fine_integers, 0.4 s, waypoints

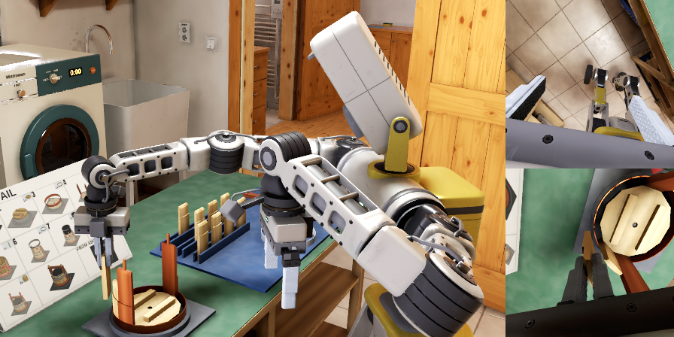R 624 -177 980, 0 0 -100, -98 20 0, 9. L 330 247 1151, 0 0 -100, 0 -100 0, 110. Base. Camera 537 1050 1638, -18 -92 -34, -98 19 2
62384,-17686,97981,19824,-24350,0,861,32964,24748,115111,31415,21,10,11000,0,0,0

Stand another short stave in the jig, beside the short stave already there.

60688,-17576,97511,19725,-24436,7,0,32970,24730,115077,31410,24,7,11000,-6,3,0
